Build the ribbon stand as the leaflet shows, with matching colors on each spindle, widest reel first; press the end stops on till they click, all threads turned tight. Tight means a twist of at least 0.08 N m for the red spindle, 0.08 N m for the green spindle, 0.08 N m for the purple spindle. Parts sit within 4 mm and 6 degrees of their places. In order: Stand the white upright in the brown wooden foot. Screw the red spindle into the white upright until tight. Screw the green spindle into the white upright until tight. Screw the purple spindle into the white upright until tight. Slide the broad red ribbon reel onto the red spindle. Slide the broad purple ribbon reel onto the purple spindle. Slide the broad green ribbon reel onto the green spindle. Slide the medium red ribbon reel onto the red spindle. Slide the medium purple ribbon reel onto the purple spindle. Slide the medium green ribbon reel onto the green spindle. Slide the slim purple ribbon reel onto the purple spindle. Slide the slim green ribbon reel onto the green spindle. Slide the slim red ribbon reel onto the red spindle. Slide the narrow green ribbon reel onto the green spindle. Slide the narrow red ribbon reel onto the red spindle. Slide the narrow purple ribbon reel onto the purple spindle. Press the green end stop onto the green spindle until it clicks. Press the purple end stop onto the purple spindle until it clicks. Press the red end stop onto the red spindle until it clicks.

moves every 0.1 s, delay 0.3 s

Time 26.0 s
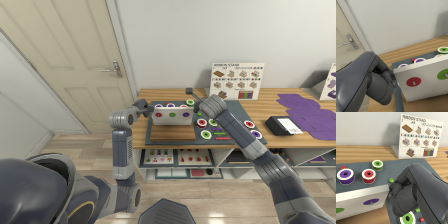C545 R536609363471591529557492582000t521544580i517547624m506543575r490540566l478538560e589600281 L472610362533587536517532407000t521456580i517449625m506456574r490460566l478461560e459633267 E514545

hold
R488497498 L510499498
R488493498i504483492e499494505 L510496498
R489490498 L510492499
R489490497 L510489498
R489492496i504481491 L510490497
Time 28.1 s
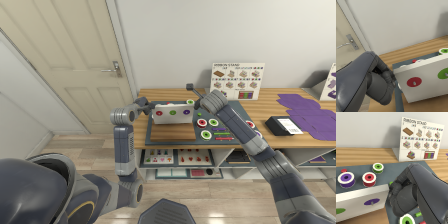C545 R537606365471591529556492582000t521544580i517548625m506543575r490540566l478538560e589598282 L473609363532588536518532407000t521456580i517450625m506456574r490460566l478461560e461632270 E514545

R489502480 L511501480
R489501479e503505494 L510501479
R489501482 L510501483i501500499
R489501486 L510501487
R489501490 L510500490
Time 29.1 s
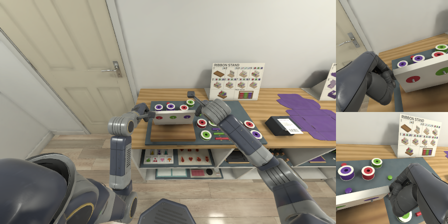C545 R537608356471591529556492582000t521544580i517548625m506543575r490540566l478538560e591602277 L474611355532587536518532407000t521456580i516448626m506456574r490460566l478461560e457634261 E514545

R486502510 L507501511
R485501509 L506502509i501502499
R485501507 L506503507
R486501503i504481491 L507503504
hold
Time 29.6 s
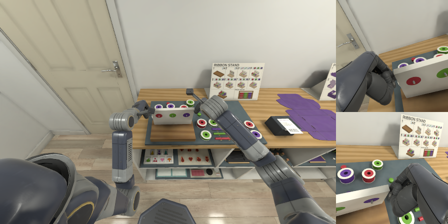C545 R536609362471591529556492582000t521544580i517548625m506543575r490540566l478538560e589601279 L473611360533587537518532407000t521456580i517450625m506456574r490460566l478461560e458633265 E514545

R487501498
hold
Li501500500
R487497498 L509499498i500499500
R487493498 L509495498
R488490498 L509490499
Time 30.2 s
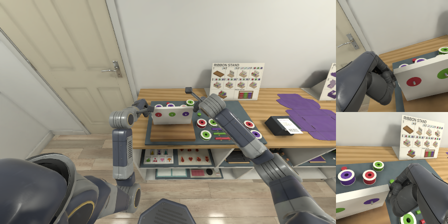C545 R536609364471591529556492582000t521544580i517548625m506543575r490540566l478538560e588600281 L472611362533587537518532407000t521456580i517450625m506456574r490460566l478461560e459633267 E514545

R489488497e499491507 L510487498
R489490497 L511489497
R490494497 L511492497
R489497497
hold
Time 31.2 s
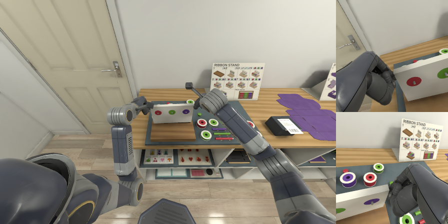C545 R535604364471591529556492582000t521544580i517547624m506543575r490540566l478538560e589597283 L472607362532588536518532407000t521456580i517449625m506456574r490460566l478461560e461632271 E514545

R491504500 L514502500
R490504499 L513502499i501501499
R489505498 L512503499
R489505497 L511504497i501502499
R489504491 L511503491
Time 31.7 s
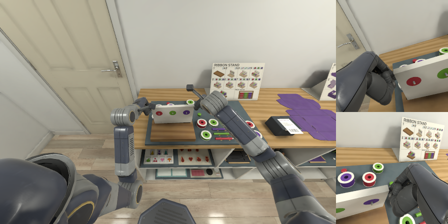C545 R537607365471591529556491583000t521544580i517546624m506543575r490540566l478538560e589598281 L473610363532588536519531407000t521456580i517449625m506456574r490460566l478461560e460632269 E514545

R488503484 L511503485
R488502483 L510503483i501502499
R488501484i503484492 L510502484
R488501486 L510502487500503499500
R488501490i503486493e500500500 L511501490i501502499
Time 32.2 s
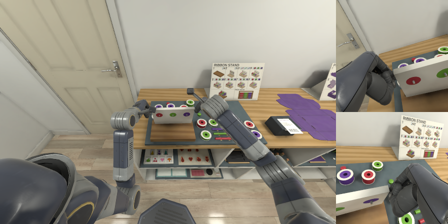C545 R537609361471591529556491582000t521544580i517546624m506543575r490540566l478538560e590601279 L473611359532587537519532407000t521456580i517449625m506456574r490460566l478461560e458633264 E514545

hold
R489500498 L510500499
R489500503 L509500504
R488500507 L508500508
R487500510 L507501510i501502499
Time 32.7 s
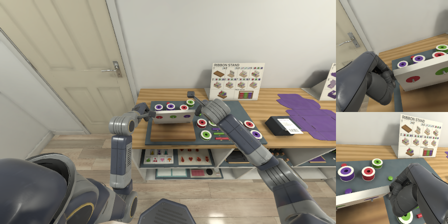C545 R537609358471591529556491582000t521544580i517549625m506543575r490540566l478538560e591602277 L474611356532587537518532407000t521456580i517449625m506456574r490460566l478461560e457634261 E514545

R486501510i504482492 L507502511
R485502509i504481491 L506503510
R484502507 L505504508
R485501503 Li500499500
hold
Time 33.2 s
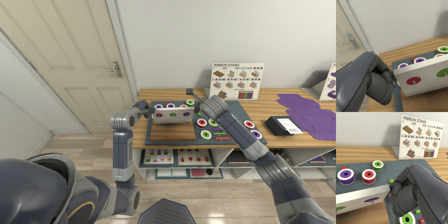C545 R536609363471591529556491582000t521544580i517550625m506543575r490540566l478538560e589601280 L473611361532587537518532407000t521456580i517451625m506456574r490460566l478461560e458633265 E514545

Ri504480491
Li500499500
R487501499 L509503500i500498500
R486500503 L508505504
R485500506 L507506508
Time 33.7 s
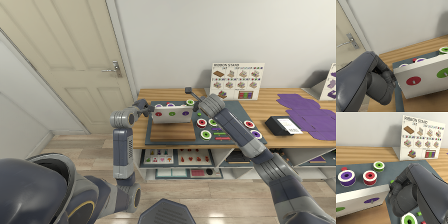C545 R536609365471591529556491582000t521544580i517548625m506543575r490540566l478538560e588600281 L472611363532587537518532407000t521456580i517451625m506456574r490460566l478461560e459633267 E514545

R486502504 L508506505
R488505500 L510505501
R490507498 L512506499
R490508497i503484492 L513507498
R490509498 L512509498
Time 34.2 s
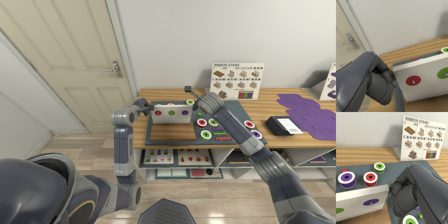C545 R536610367471591529556491582000t521544580i517546624m506543575r490540566l478538560e588600282 L472612365533587537518533407000t521456580i517449625m506456574r490460566l478461560e460633268 E514545

R489511498 L512511499
R488512498i503487493e498501500 L512512499i501501499
R488511498i502488494 L512510499
R488509498 L512508499i501502499
Ri502489495
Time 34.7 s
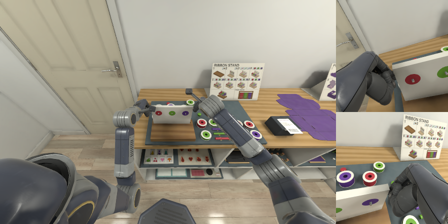C545 R537613368471591530556491583000t521544580i518544623m506543575r490540566l478538560e589601280 L473615366532587537519533407000t521456580i516448626m506456574r490460566l478461560e459633266 E514545

Ri502489495 L512506498
Li501503499
Ri502489495
Ri502490495
Li501504498
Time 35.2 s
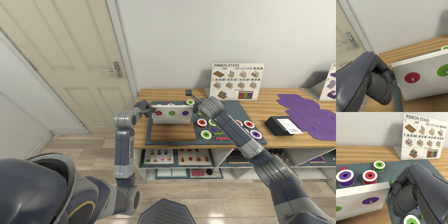C545 R536614368471591530556491583000t521544580i518545623m506543575r490540566l478538560e589601280 L473615366532587538519533407000t521456580i516447626m506456574r490460566l478461560e459633266 E514545

R489503498i502491496 L512503499
R489500498i502489495 L512500499
R488498498i501490496 L512498498i501505498
R487494498 L512495498
R487491498i498489495 L512493498
R485489498 L515492499
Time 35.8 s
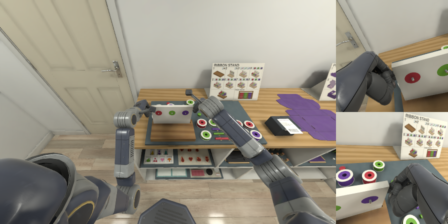C545 R537613368471591529556491582000t521544580i521548625m506543575r490540566l478538560e589601280 L472615366532587537519532407000t521456580i517449625m506456574r490460566l478461560e459633266 E514545

R486489499500496501500i497492496 L515494499
R489491500i501488495 L511495499500502499500
R490494500i502486495 L510496499i501500499
R490496499 L510497499501502499500
Ri503484494 Li500499500
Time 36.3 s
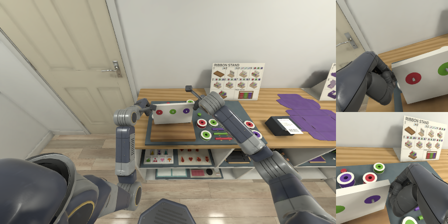C545 R536609368471591529555491583000t521544580i516552626m506543575r490540566l478538560e588599282 L473613366532588536518531407000t521456580i517452625m506456574r490460566l478461560e460633268 E514545

hold
Ri503482493 Li500498500
Ri504482493
R490500496i503481492 Li500498500
R489501493500500501500i504481492 L509498499501504499500
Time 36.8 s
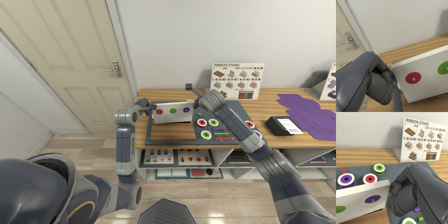C545 R536608369471591529555491583000t521544580i518553626m506543575r490540566l478538560e588598283 L473613366532588536519532407000t521456580i517451625m506456574r490460566l478461560e460632269 E514545

R489502490501502501500 L509500499501506499500
R489503492i505481492 L509501500500506499500
R489503496 L509500500i501499500
R489504498 L510501499
R489506499 L511503499
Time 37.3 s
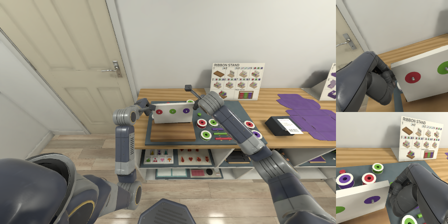C545 R536609367472591530558491581000t521544580i517549625m506543575r490540566l478538560e588599282 L473614367533588535515531406000t521456580i517449625m506456574r490460566l478461560e460632269 E514545

R489505502 L511501502
R489502507i504485493 L510500506i501501499
R488501510e495493509 L510500510
R488500511 L510499510501502499500
R489500509 L510499508i501501499
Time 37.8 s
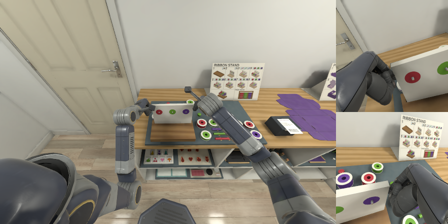C545 R536610369472591530558491581000t521544580i517547624m506543575r490540566l478538560e587599282 L473615369533588535515531406000t521456580i517448626m506456574r490460566l478461560e460632270 E514545

R489499505 L510498505i501501499
hold
R489499496 L510497497
R488500492 L510497493
R488500488 L510498489
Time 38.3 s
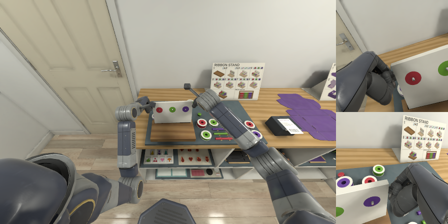C545 R536610374472591530558491581000t521544580i517548625m506543575r490540566l478538560e586597284 L473616373533588535515532406000t521456580i517450625m506456574r490460566l478461560e461631273 E514545

R487501486 L509499487i500499500
R487502486 L508499487
R486503487 L507501488
R485503489499498501500i504482492 L507502490
R486502493 L508501494
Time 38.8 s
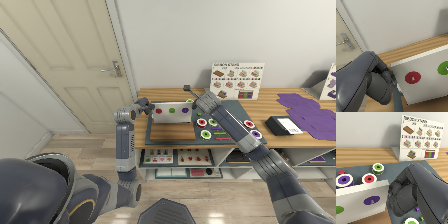C545 R536611370472591531558491581000t521544580i517549625m506543575r490540566l478538560e587598283 L472616370533587536515532407000t521456580i517450625m506456574r490460566l478461560e460632270 E514545

R488501496i505481492 L509499497500503498500i500499500
L509497498
Ri505480491 Li500498500
hold
R489503496 L510497498
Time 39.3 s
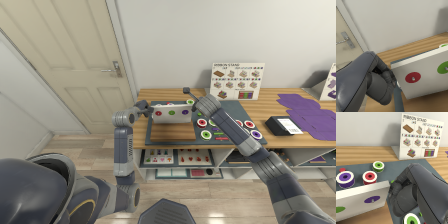C545 R535611367473591530559491580000t521544580i517550625m506543575r490540566l478538560e587600282 L472617367534587535515531406000t521456580i517450625m506456574r490460566l478461560e459633266 E514545

R490505497 Li500497500
R490507497i505480491 L511498498
R490507497 L511498498i500497500
R490508497 L511499498i500496501
R490509497e500502498 L512501499
R490510497e500502498 L511503499
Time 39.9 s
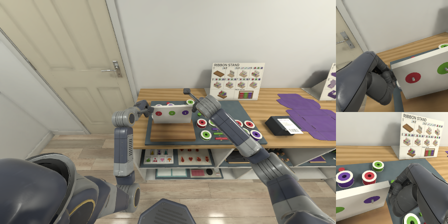C545 R536613367473591530559491580000t521544580i517549625m506543575r490540566l478538560e587601281 L472617367534587535515531406000t521456580i517451625m506456574r490460566l478461560e458633266 E514545

R489510496 L511504499
R488508496 L510505499
R488506496 L510504498
R488504497 Li500496501
R488503497 L510500499
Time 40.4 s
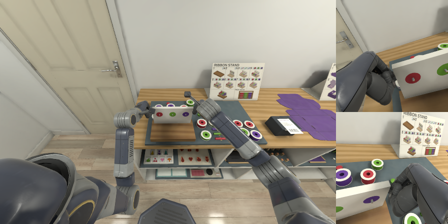C545 R537617367473591530559491580000t521544580i517549625m506543575r490540566l478538560e588603279 L473619367534588535515532406000t521456580i517450625m506456574r490460566l478461560e458633264 E514545

hold
L509499499500502499500
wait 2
R496500496 L502498498
R504499496 L495498498
R508494497500498501500i505483491 L489497499i500494501
